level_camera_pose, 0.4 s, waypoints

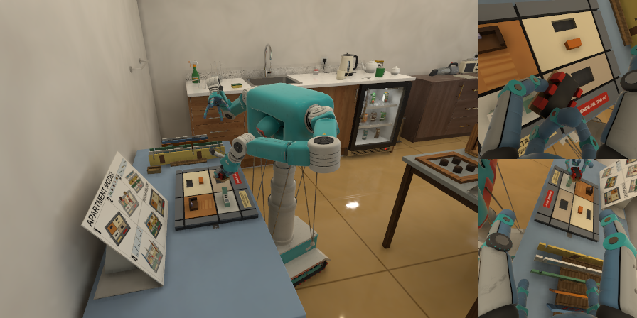R -133 436 1414, 11 61 -78, -95 30 9, 126, tips 0 -73 123, 72 0 123, 0 72 123, -72 0 123. L -85 561 956, -45 81 38, -51 -58 64, 72, tips 0 102 102, 25 0 123, 0 17 79, -26 0 124. Base. Camera 681, -1 46 89, 100 2 0
R467609604511561422405530509126t500500500i500500500m500500500r500500500 L479640489455581538449442564072t500500500i500500500m500500500r500500500 B500500500

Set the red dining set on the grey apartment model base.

R467609603 L476642507468581549471442577072i492500497r508500498
